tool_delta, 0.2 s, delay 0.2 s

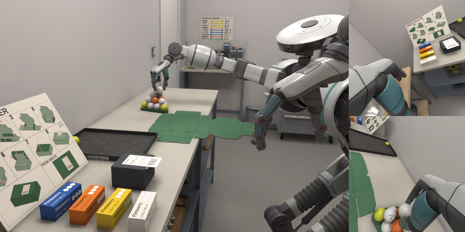R -89 350 1839, 0 100 0, -88 0 -48, 22, tips 22 28 153, 22 86 155, 9 55 79. L 243 216 601, 0 100 0, 98 0 17, 119, tips 21 14 152, 30 -130 154, 6 -130 154. Base. Camera 494, 0 28 96, 100 -1 0

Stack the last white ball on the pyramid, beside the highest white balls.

R500500531500500500502t500499500i500501500m500500500 L500500500 B500500500
